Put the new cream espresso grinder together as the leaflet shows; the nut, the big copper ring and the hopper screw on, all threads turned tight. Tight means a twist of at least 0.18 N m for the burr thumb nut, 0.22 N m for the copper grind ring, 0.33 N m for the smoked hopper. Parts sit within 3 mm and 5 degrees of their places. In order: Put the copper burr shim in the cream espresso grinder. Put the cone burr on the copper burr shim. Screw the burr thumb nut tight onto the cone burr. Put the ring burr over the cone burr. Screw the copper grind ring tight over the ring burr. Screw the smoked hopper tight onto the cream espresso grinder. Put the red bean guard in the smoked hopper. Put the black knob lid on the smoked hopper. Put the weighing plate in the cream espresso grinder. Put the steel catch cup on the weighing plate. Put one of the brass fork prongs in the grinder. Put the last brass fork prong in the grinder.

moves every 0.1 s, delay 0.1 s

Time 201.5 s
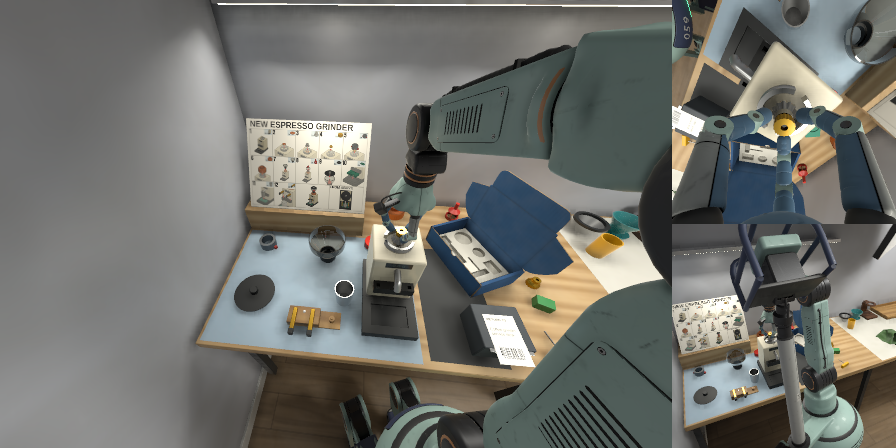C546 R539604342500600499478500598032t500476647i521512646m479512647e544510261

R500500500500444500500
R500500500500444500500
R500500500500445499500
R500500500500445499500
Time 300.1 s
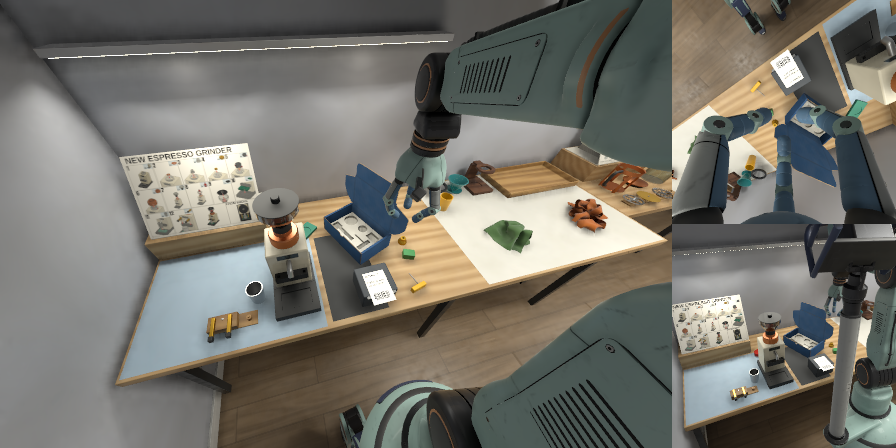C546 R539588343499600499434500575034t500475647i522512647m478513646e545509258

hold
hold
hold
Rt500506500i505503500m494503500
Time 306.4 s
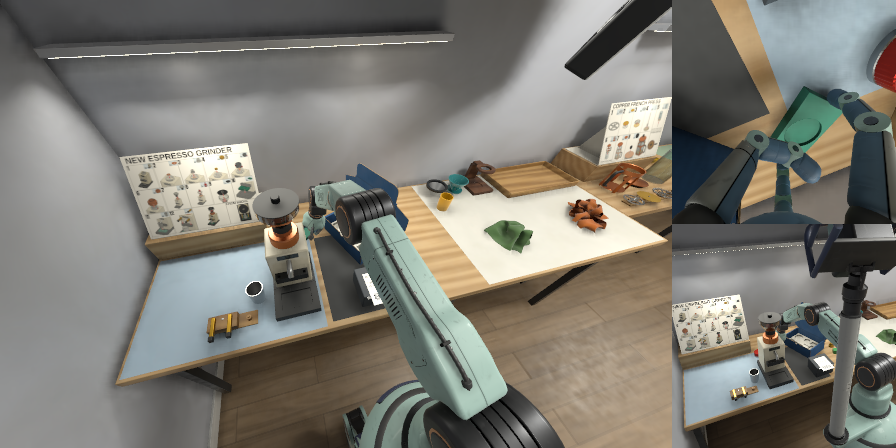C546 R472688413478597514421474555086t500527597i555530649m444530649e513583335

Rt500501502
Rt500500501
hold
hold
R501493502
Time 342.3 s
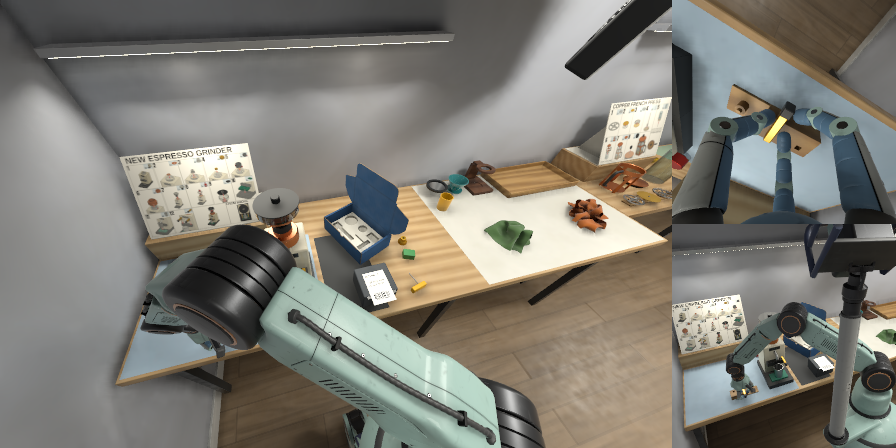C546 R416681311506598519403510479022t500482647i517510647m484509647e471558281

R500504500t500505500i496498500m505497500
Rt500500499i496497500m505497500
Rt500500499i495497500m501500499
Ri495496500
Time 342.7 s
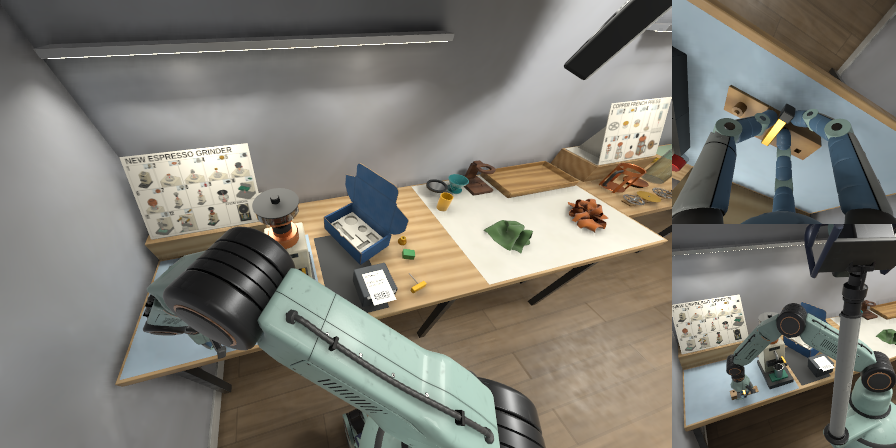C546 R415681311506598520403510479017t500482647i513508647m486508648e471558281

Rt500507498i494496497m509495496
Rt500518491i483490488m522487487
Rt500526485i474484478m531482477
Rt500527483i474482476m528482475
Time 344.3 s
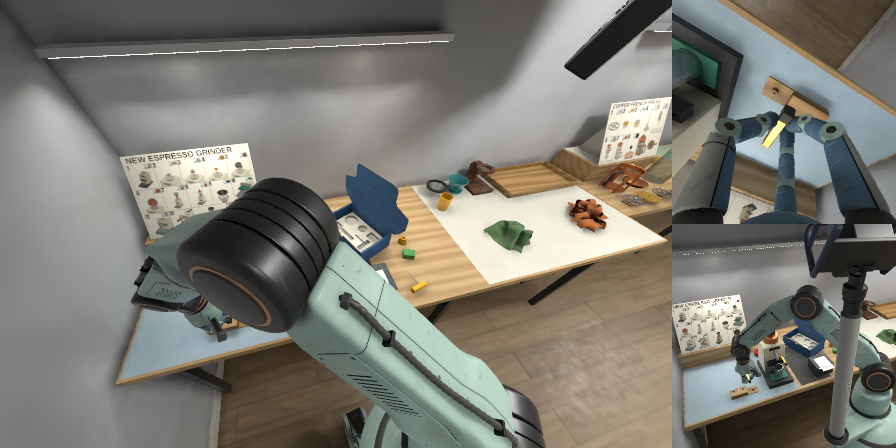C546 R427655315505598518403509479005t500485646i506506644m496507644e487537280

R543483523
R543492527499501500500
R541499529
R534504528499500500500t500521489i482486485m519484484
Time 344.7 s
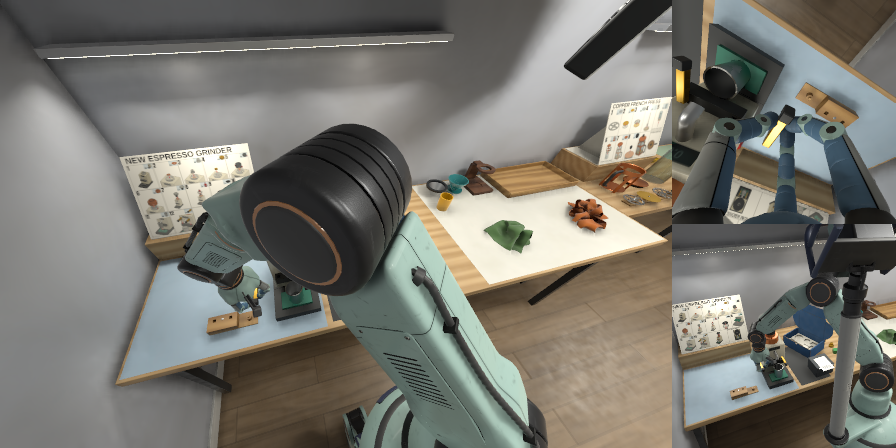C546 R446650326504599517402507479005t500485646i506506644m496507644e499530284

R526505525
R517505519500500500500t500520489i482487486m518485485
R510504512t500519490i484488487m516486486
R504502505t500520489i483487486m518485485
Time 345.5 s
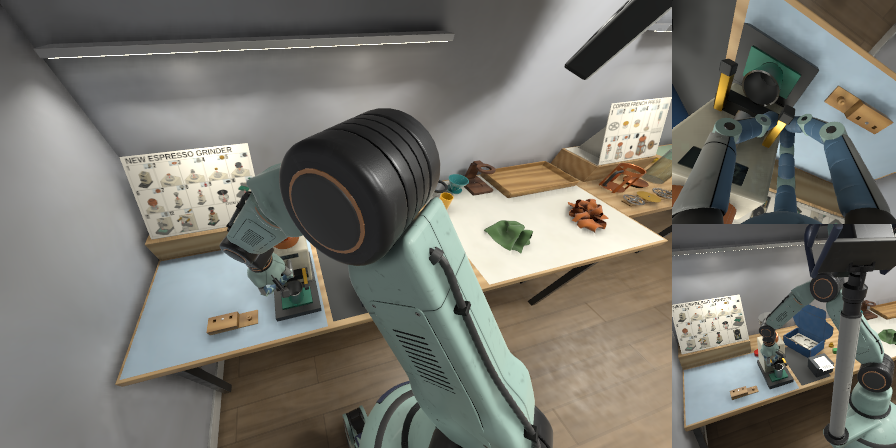C546 R454653334503599516402507479005t500485646i506506644m496507644e503529289

R500501500503502501500
R500502499505503502500
hold
R500501499501500501500
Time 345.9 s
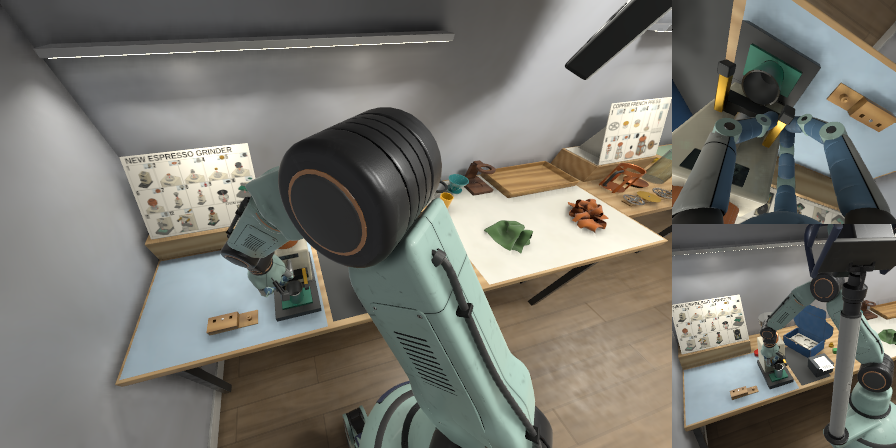C546 R454653334502598521402506482005t500485646i506506644m496507644e503529288

R500502500
R500503500
R500504500
R500503500
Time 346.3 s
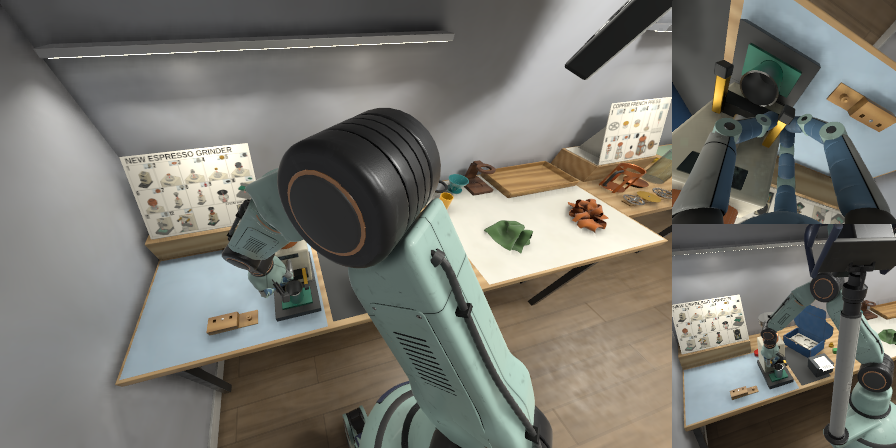C546 R454655334501598521402505482005t500485646i506506644m496507644e503529288

hold
R500501501
hold
R500500500
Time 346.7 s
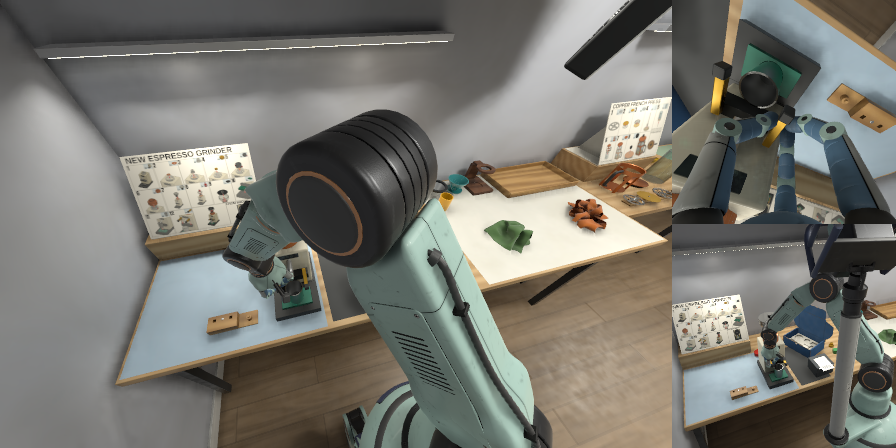C546 R454655334501598521402505482005t500485646i506506644m496507644e503530288

R500500500
R500502500
R500504500
R500505500
R500505500
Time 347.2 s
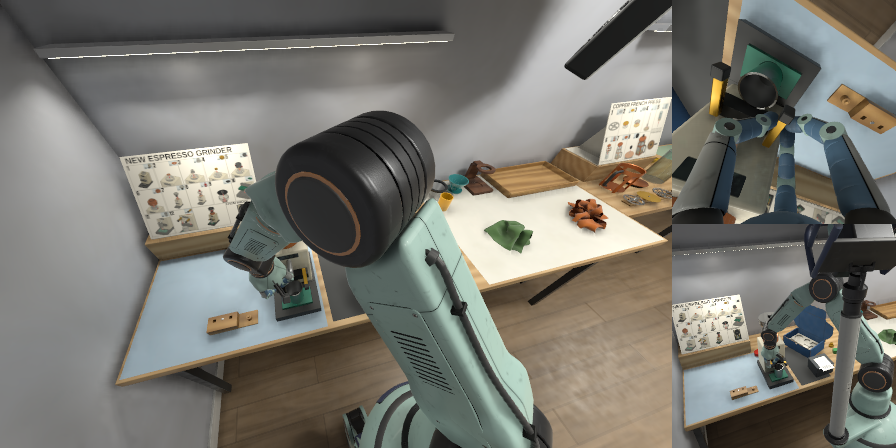C546 R454656334501598521402505482005t500485646i506506644m496507644e502530289

R500505500
R500505500
R500505500
R500504500
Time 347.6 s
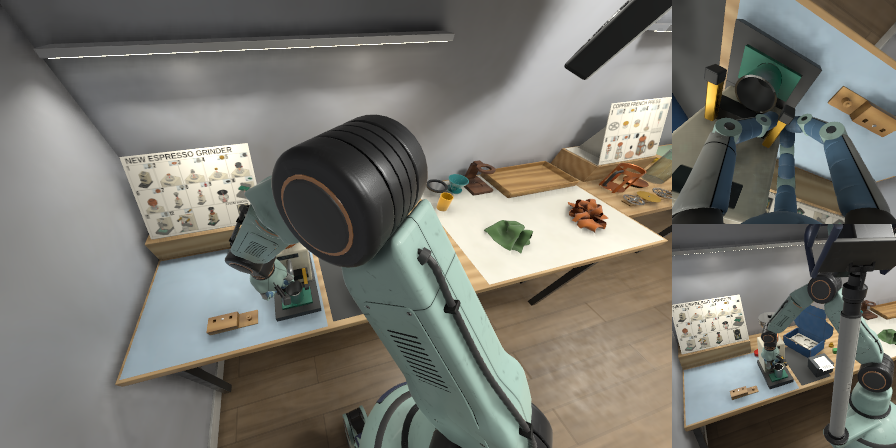C546 R454658334501598521402505482005t500485646i506506644m496507644e501531290

R500503500
hold
hold
R500500501
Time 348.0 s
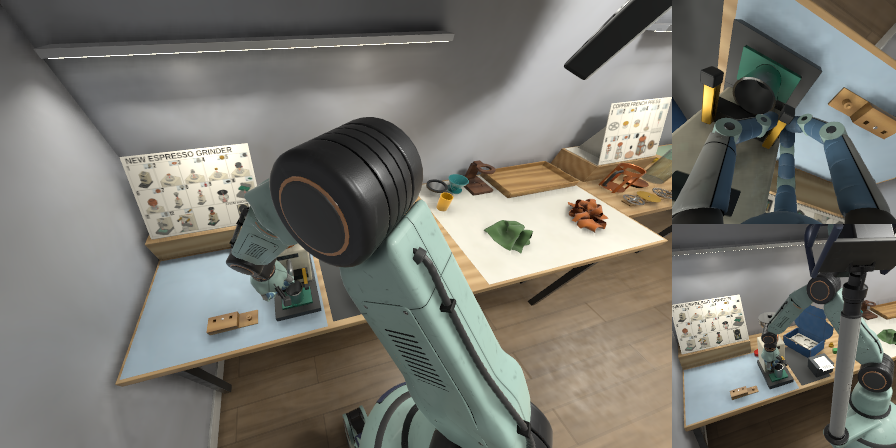C546 R454659334501598521402505482005t500485646i506506644m496507644e500532290

hold
hold
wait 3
Rt500514493i487491490m513490490
Rt500501500i499500500m501500500
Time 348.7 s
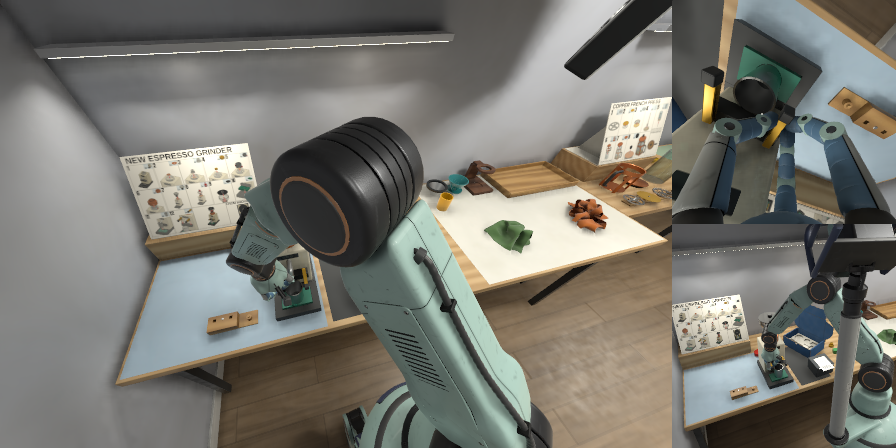C546 R455659334501598521402505482006t500485646i506507644m496507644e501532290

Rt500498500i502501500m498501500
Rt500496500i503501500m497502500
Rt500491499i509504500m490504500
Rt500490500i510504502m488503502
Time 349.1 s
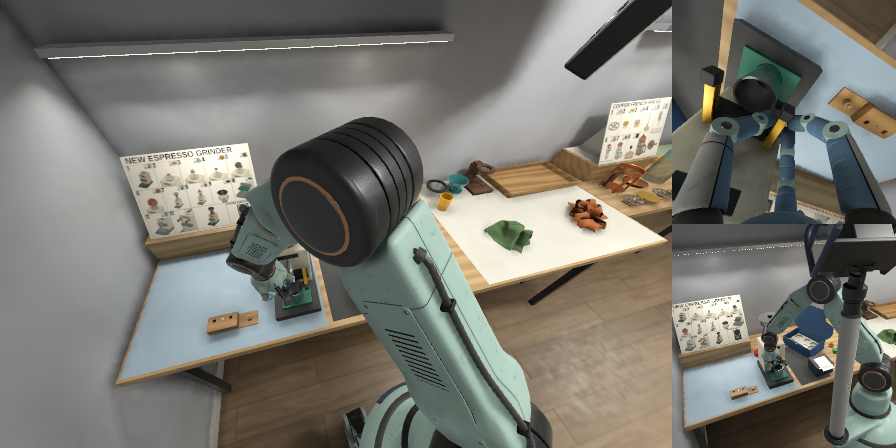C546 R455659334501598521402505482015t500479646i510509644m491510644e501532290

Rt500496500i510503502m489502502
Rm493501502
R500496500m496501501
R500490500i502501501
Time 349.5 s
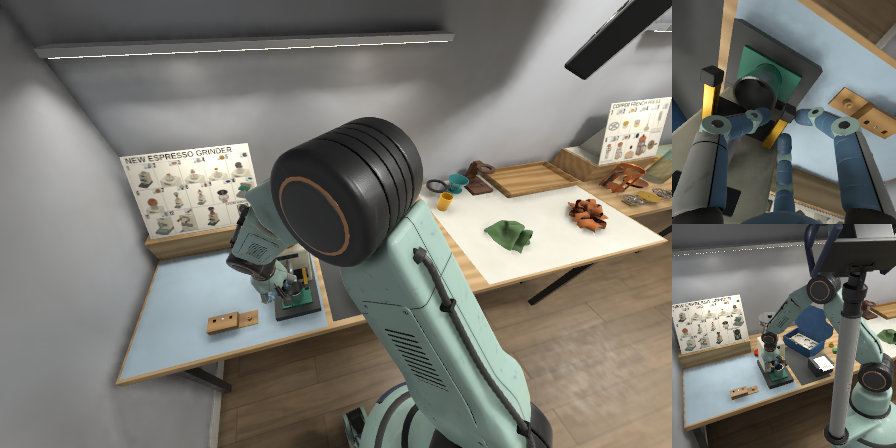C546 R455659334501598521402505482031t500475646i520512646m480512646e501531290

R503481497
R508472492498500500500m499500500
R515464486497500500500
R522459481496500500500
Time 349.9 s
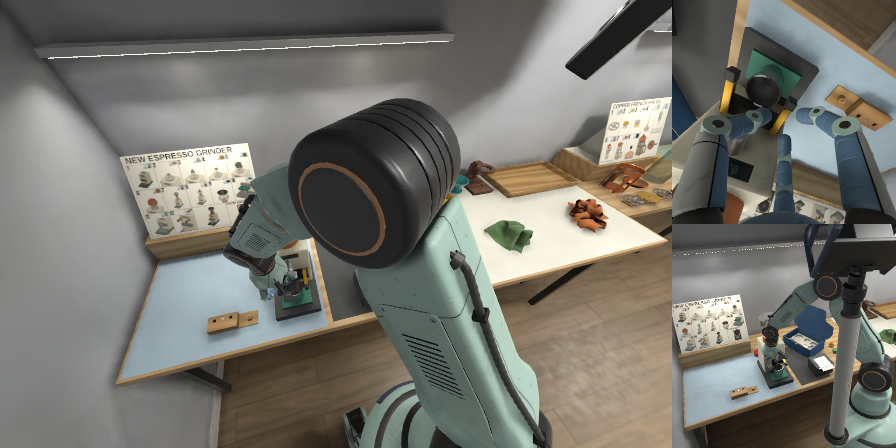C546 R458647331501598519402505482033t500475646i521512647m479512646e509524284

R523459480496500500500
R521464482495500500500
R515474486495500499500
R509482492496500499500
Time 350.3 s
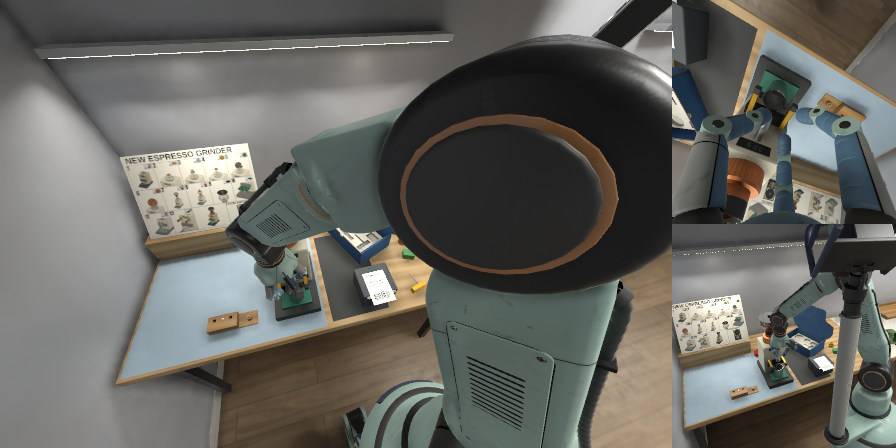C546 R466632323501599513402503481033t500475646i521512647m479512646e522516275

R504490496
R501497498499500500500
hold
hold
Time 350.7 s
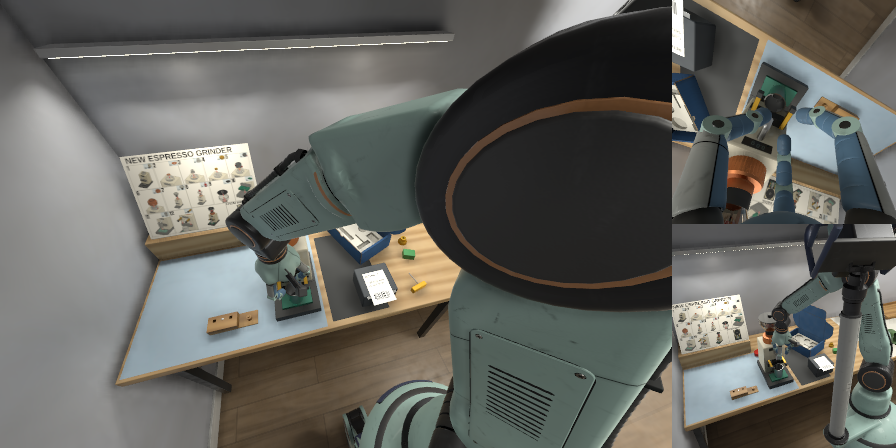C546 R468629322501599511402503481033t500475646i521512647m479512646e524515274

R500500501
hold
hold
hold
hold
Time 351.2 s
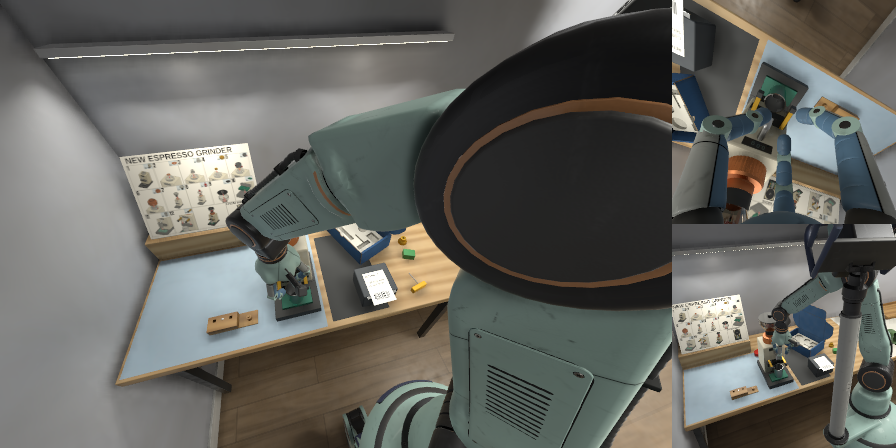C546 R468629322501599510402503481033t500475646i521512647m479512646e524515274

hold
hold
hold
hold
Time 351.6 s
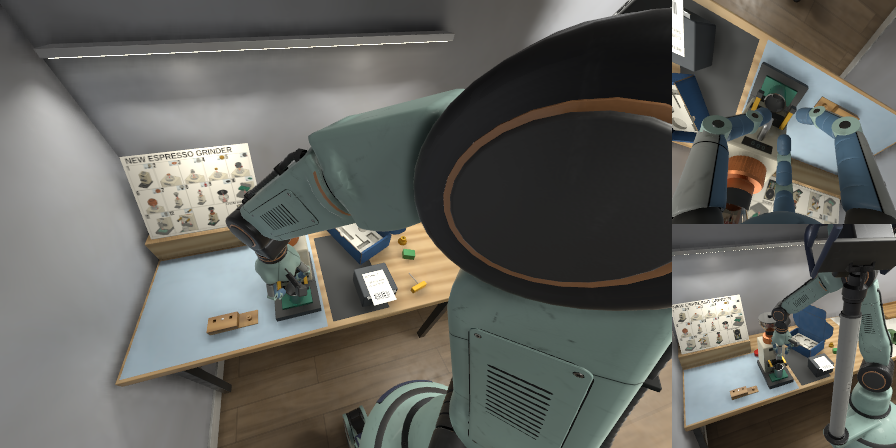C546 R468629322501599511402503481033t500475646i521512647m479512646e524515274

hold
hold
hold
hold
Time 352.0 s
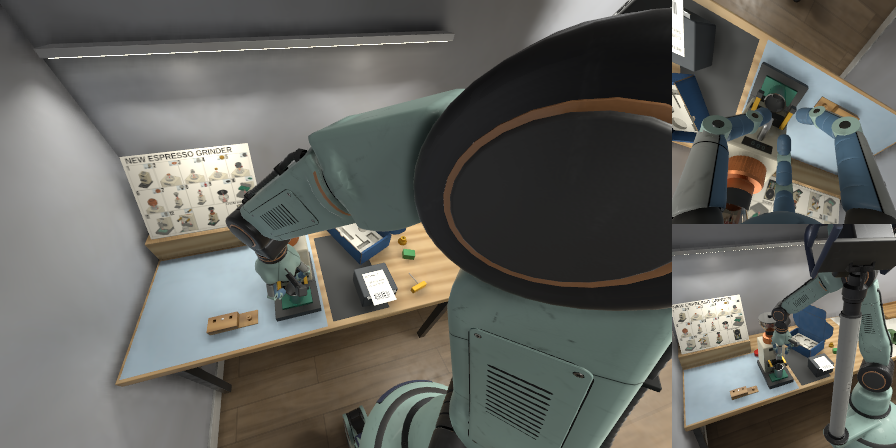C546 R468629322501599511402503481033t500475646i521512647m479512646e524515274

done
